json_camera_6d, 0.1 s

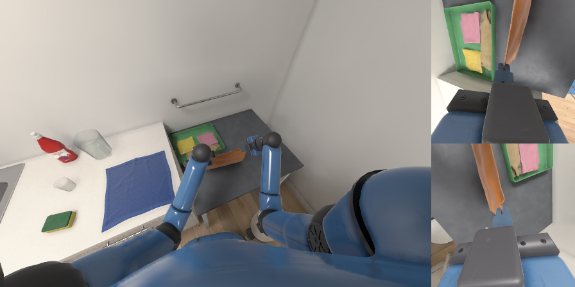R 162 31 810, -34 20 92, -24 -96 12, 2. L -47 79 774, 2 19 98, 25 95 -19, 2. Base. Head -10 52. Camera 1630, 0 -61 -79
{"right": {"position": [0.162, 0.031, 0.810], "rotation": [-0.911, 0.177, -0.372, -0.238, -0.964, 0.123], "gripper": 0.002}, "left": {"position": [-0.047, 0.079, 0.774], "rotation": [0.969, -0.246, 0.024, 0.246, 0.950, -0.191], "gripper": 0.002}, "base": [0.000, 0.000, 0.000], "head": [-0.176, 0.909]}

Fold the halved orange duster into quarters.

{"right": {"position": [0.166, 0.049, 0.810], "rotation": [-0.912, 0.174, -0.372, -0.237, -0.963, 0.132], "gripper": 0.000}, "left": {"position": [-0.043, 0.097, 0.773], "rotation": [0.969, -0.246, 0.026, 0.246, 0.949, -0.200], "gripper": 0.000}, "base": [0.000, 0.000, 0.000], "head": [-0.176, 0.909]}
